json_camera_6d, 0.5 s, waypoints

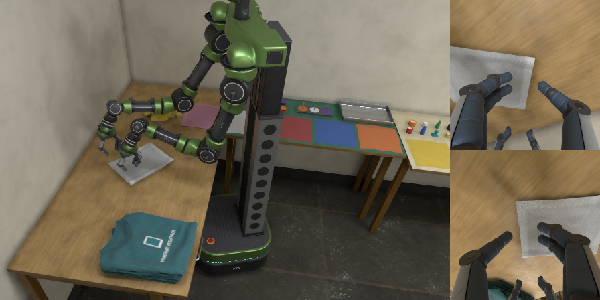R -587 2 1855, 3 80 59, 69 -45 57, 41, tips 0 -29 145, 12 28 147, -12 28 147. L -472 78 1775, -12 71 70, -68 45 -58, 41, tips 0 30 146, 12 -29 147, -12 -28 147. Base. Camera 2113, 5 -76 -65
{"right": {"position": [-0.587, 0.002, 1.855], "rotation": [-0.725, -0.391, 0.567, 0.688, -0.449, 0.570], "gripper": 0.041, "thumb": [0.000, -0.029, 0.145], "index": [0.012, 0.028, 0.147], "middle": [-0.012, 0.028, 0.147]}, "left": {"position": [-0.472, 0.078, 1.775], "rotation": [0.718, 0.549, -0.428, -0.685, 0.447, -0.575], "gripper": 0.041, "thumb": [0.000, 0.030, 0.146], "index": [0.012, -0.029, 0.147], "middle": [-0.012, -0.028, 0.147]}, "base": [0.000, 0.000, 0.000]}

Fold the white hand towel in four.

{"right": {"position": [-0.589, 0.042, 1.884], "rotation": [-0.715, -0.413, 0.564, 0.696, -0.495, 0.520], "gripper": 0.040, "thumb": [0.000, -0.029, 0.145], "index": [0.012, 0.029, 0.147], "middle": [-0.012, 0.029, 0.147]}, "left": {"position": [-0.481, 0.115, 1.806], "rotation": [0.710, 0.544, -0.448, -0.702, 0.489, -0.518], "gripper": 0.042, "thumb": [0.000, 0.030, 0.146], "index": [0.012, -0.028, 0.147], "middle": [-0.012, -0.029, 0.147]}, "base": [0.000, 0.000, 0.000]}
